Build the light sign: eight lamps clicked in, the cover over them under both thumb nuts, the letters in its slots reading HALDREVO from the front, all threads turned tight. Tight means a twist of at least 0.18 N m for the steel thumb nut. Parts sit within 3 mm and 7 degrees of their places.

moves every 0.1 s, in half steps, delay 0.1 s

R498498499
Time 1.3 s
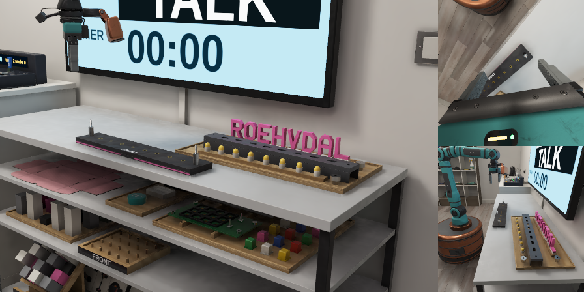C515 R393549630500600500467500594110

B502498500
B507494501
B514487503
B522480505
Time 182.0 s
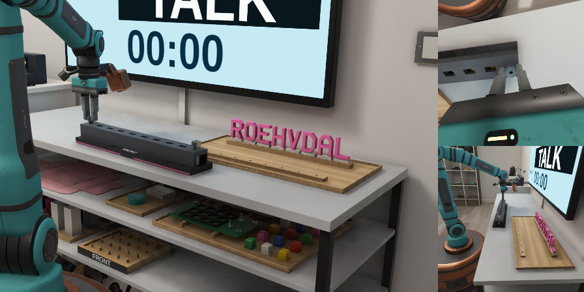C515 R399590647500600500427500568023

R500498500500618500500
R500498500500602500500
R501498498500582500500
R501498498501566498500
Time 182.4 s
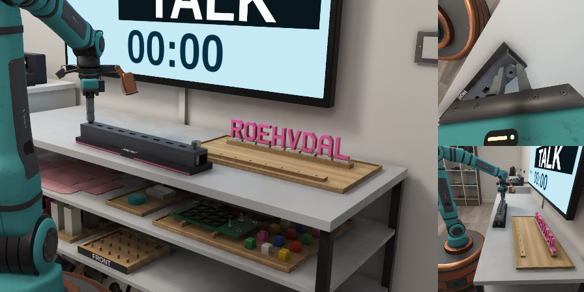C515 R399590647500600500474500597023

R500498497501552498500
R500498497501540498500
hold
R498498499500514500500
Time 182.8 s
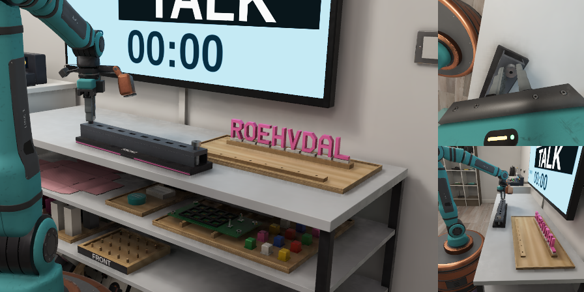C515 R399590647500600500503500600023

hold
hold
hold
R498498499500504500513
hold
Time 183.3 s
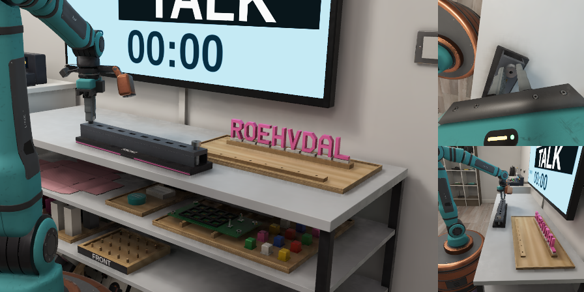C515 R399590647500600500504500600023

hold
hold
R500494497
R500480497
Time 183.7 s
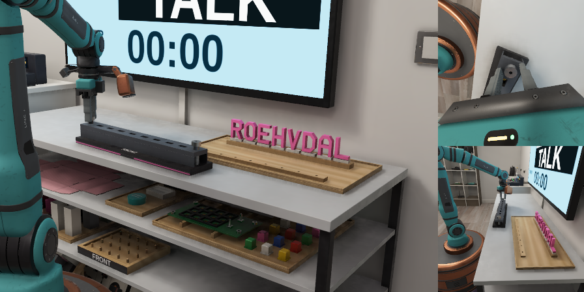C515 R399590647500600500506500600036

R505462497
R525452495500502500500
R553450493500506500500
R583460489500512500500
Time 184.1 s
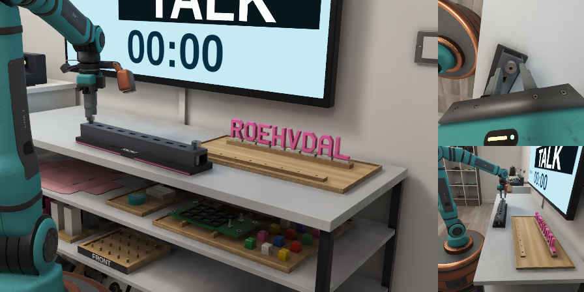C515 R400586647500600500506500600036

R605470487500514500497
R622480486500516500500
R631486485501518498500
R639490485500518497500
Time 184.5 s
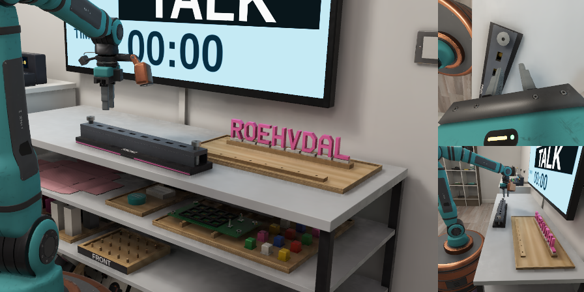C515 R416581646499600500513500599033

R645492484500518497500
R652494482498520499500
R656494483500520497497
R660496481500522497500
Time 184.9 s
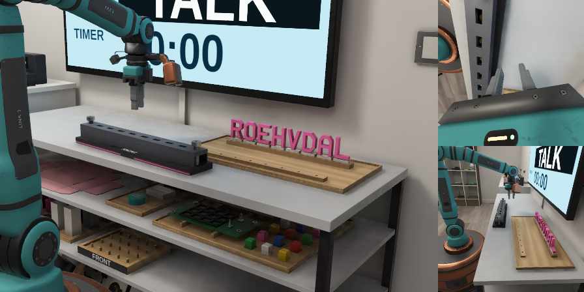C515 R440579644499600500524500597033

R663498481500522497500
R665498482501522498500
R662498483501520498500
R659500483498520499500
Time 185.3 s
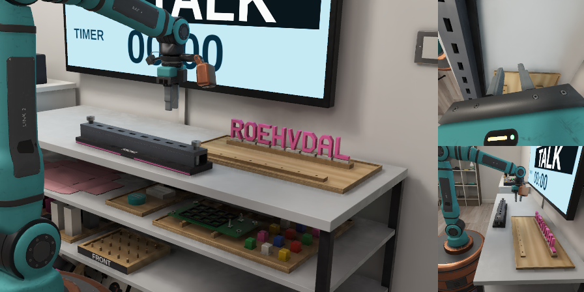C515 R467579642499600500536500593030

R655500482498520499500
R648502484500520497500
R642502484500518497497
R634504485500518497500
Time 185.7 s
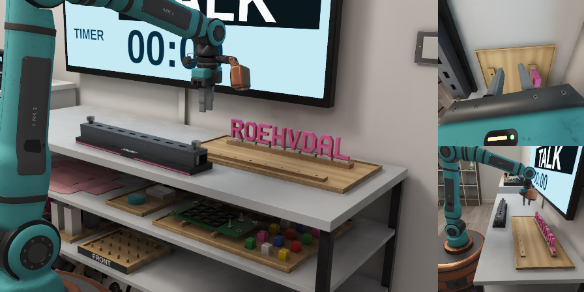C515 R496579639499600500548500588029

R628504485498516499500
R617508486500516500500
R603510487501514498500
R573514491501510498500
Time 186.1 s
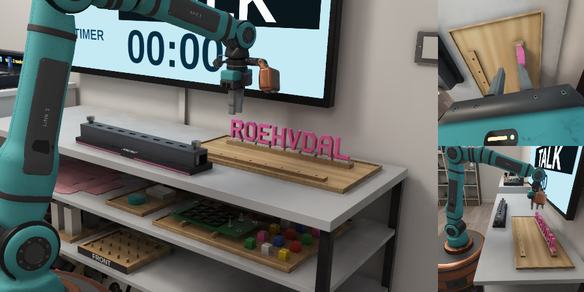C515 R517581638499600500556501583027

R542516494
R518514497
R507508498498502499500
R504504498
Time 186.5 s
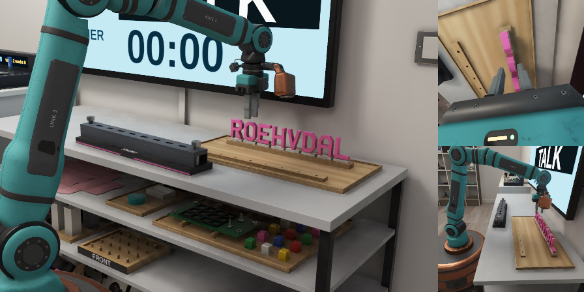C515 R524583637500600500558500581027

hold
hold
R498498499
hold
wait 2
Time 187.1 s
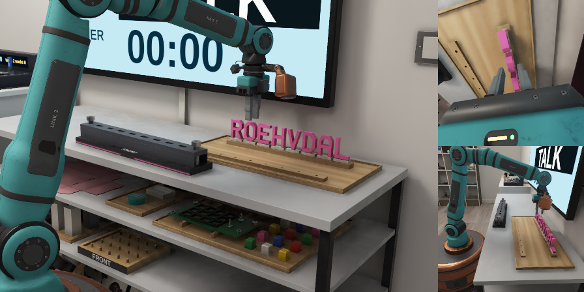C515 R525584637500600500559500581027

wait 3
R498510499
R496524499
R496544499500498500500
R496558499
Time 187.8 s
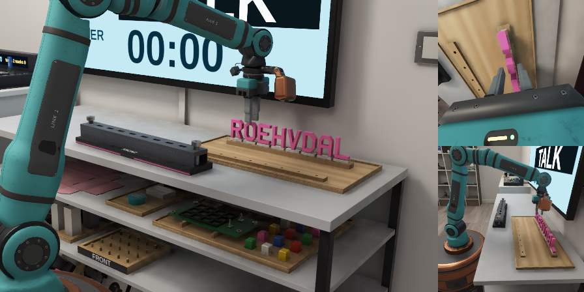C515 R525587637500600500559500581027

R498566499
R498566499
R498554499
R498538499
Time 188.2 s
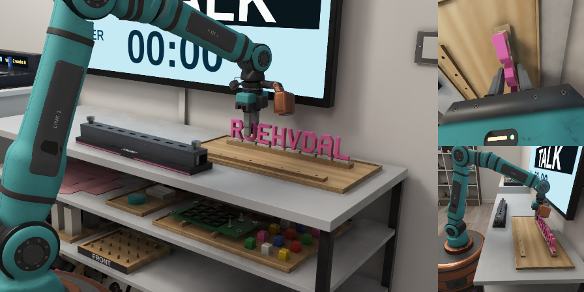C515 R524599637500600499558501581027

R498522499
hold
hold
R500498497501500498473
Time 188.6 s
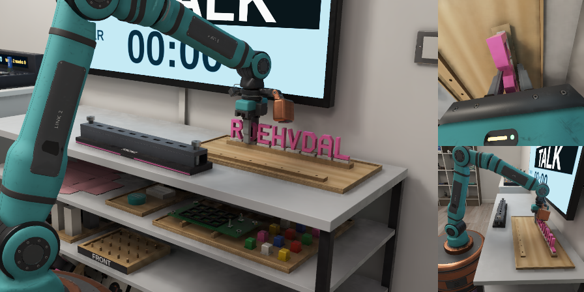C515 R524602637500600499558500581027

hold
hold
hold
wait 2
R498480499
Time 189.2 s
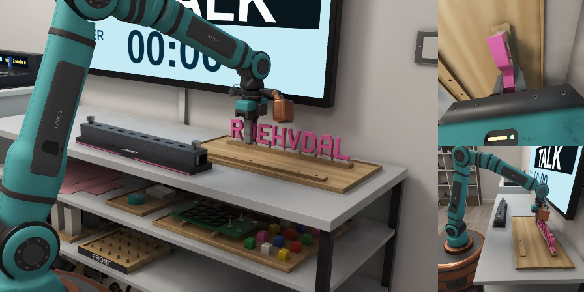C515 R524602637501600500558500581014

R498460499
R498434499
R498418499
R498408499
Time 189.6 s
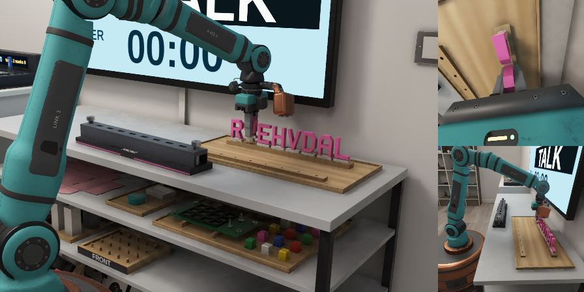C515 R524595637501600500558500581014

R495408493
R477424475
R455446451500502503500
R433466427
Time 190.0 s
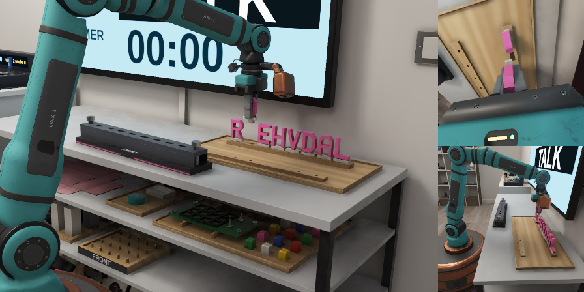C515 R523582635501600500558500581014

R422480415500502500500
R413488408500502500500
R409492404
R407494400500504500500
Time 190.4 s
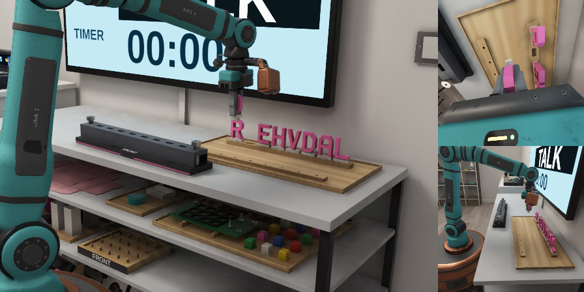C515 R510578621500600500559500580014

R405498398
R405500398
R407504403499502502500
R412508406
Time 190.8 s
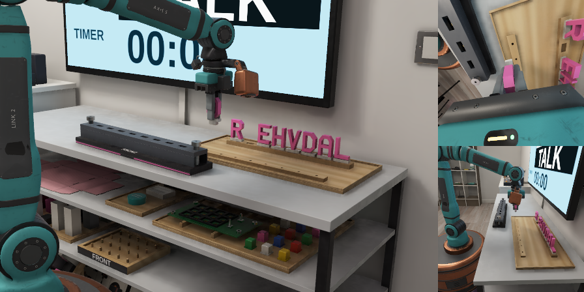C515 R494578605500600501561499580014

R416514410499502502500
R424522420
R435530431498502499500
R455534454
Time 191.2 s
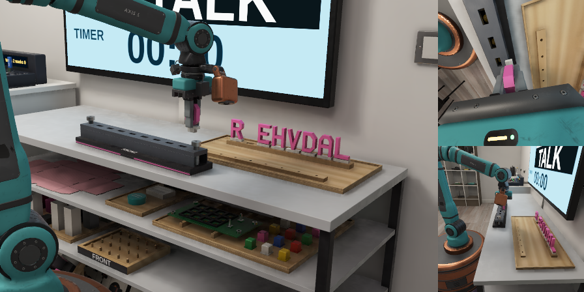C515 R481581590500600500561500579014

R475532474
R491524489
R495514496
R497506497
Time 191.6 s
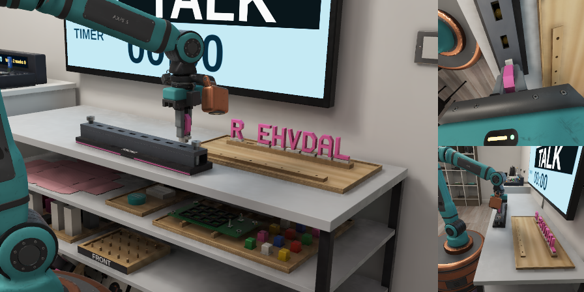C515 R477587585500600500562500579014

hold
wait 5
R497504500
R497510500
R497514500
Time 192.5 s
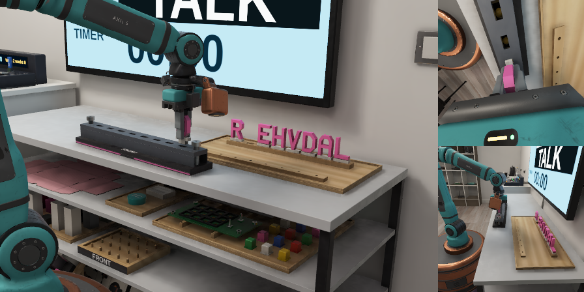C515 R477588585500600500562500579014

R498516499
R498518499
R498518499
R498514499
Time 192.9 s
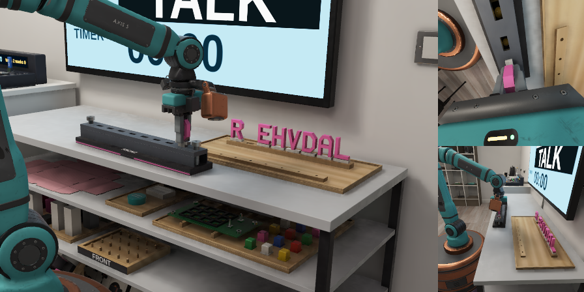C515 R477591585500600500562500579014

hold
hold
hold
R498500499500500500513
hold
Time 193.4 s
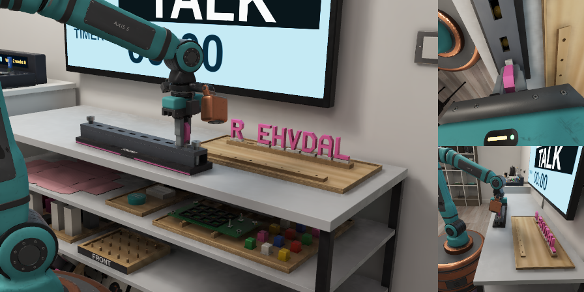C515 R477592585500600500562500579014

hold
hold
R497490500
R499474502
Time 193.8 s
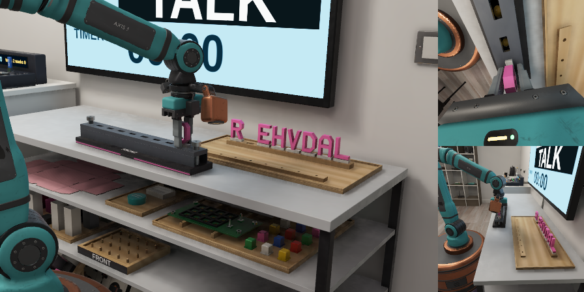C515 R477592585500600500562500579027

R500452500
R498432499
R498418499
R498412499
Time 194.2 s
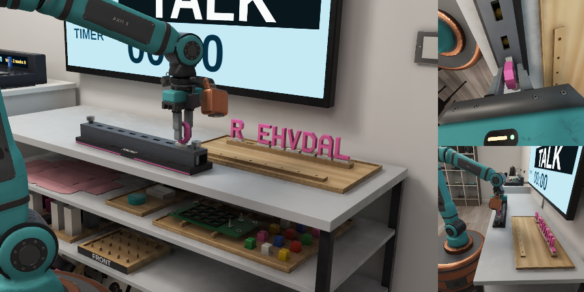C515 R477585585500600500562500578027

R510418503
R532432512
R560452522
R585470530
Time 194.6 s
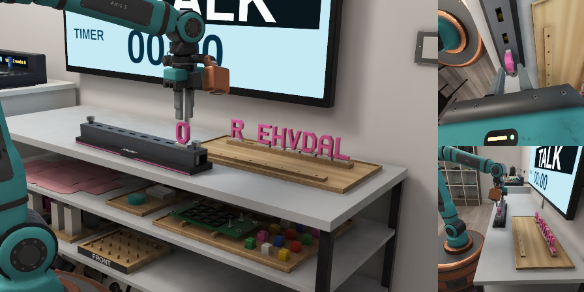C515 R480572586501600500562500578027

R602482537500498500500
R611488539
R618492543
R621494546500498500500
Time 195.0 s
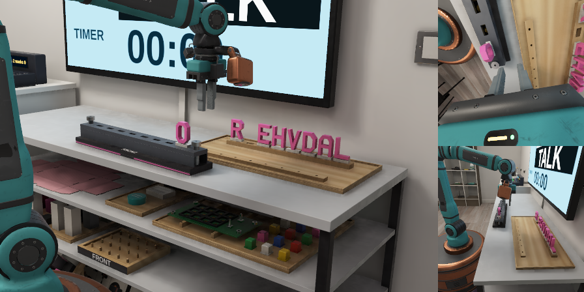C515 R494569592500600500561500579027

R626498547
R629500546
R627502545501498498500
R626504544
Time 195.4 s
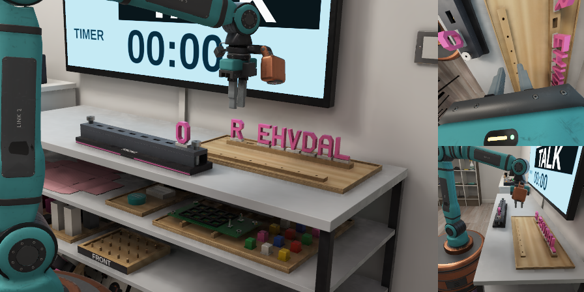C515 R515568600500600499561501580027

R621508543501498498500
R617514542
R608522540501498498500
R601530536
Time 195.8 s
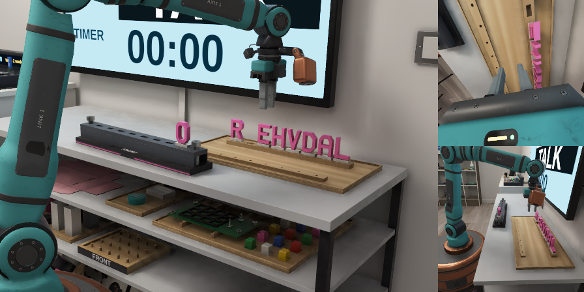C515 R538570609500600500560500580027

R586540531
R570552526
R548554517
R525546508
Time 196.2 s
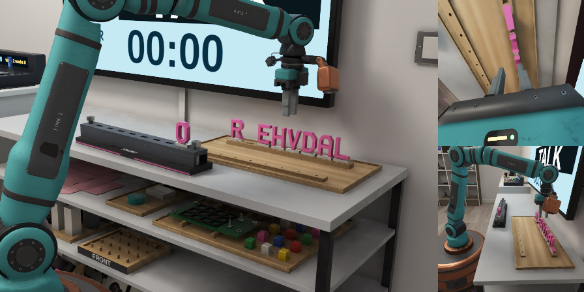C515 R551576614500600500559500581027

R509532502
R500518500
R498510499
hold
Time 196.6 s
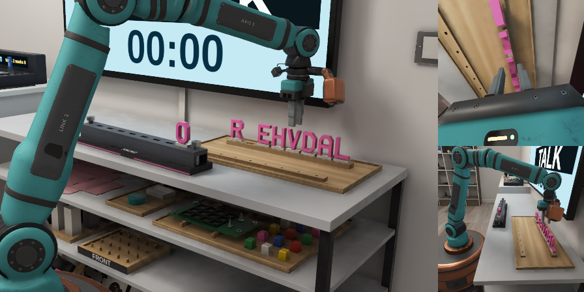C515 R555583615500600500559500581027

hold
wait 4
R499496502
hold
hold
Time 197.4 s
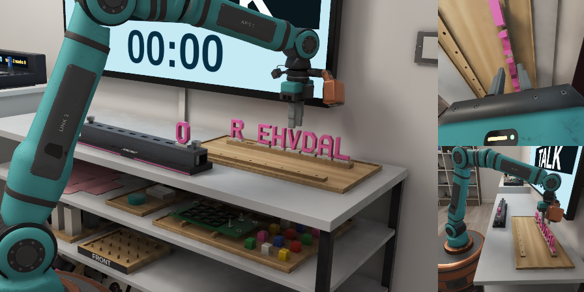C515 R555584615500600500559500581027

hold
R498510499500498500500
R498526499
R498546499
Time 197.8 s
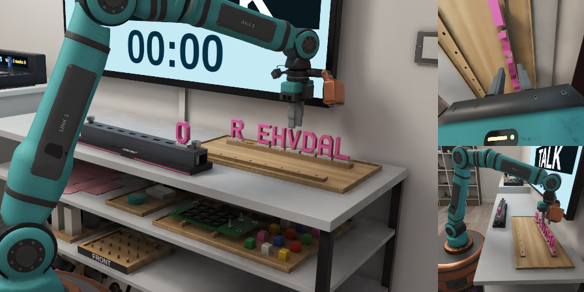C515 R555585615500600500559500581027

R498558499
R498566499
R498566499
R498554499
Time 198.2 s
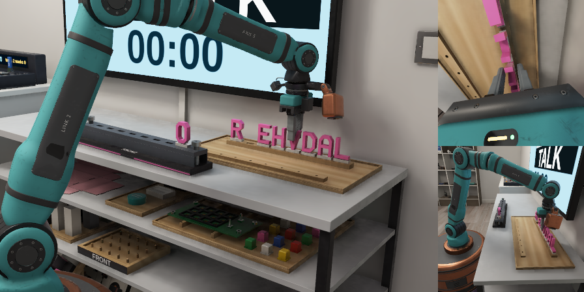C515 R555595615500600500558500581027

R497540500
R497520500
hold
R498500499
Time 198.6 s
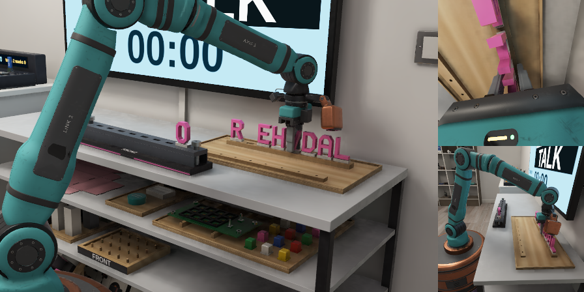C515 R555602615500600500558500581027

R498498499500500500473
hold
hold
hold
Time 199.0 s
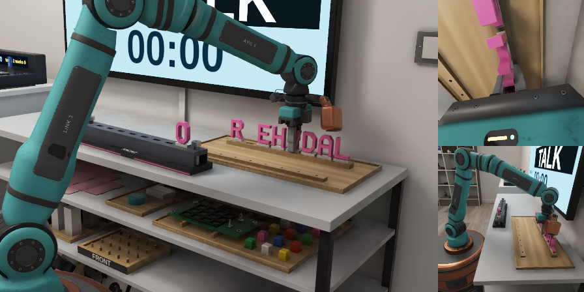C515 R555602615500600500558500581014

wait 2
R498480499
R498460499
R498436499
R498420499
R498410499
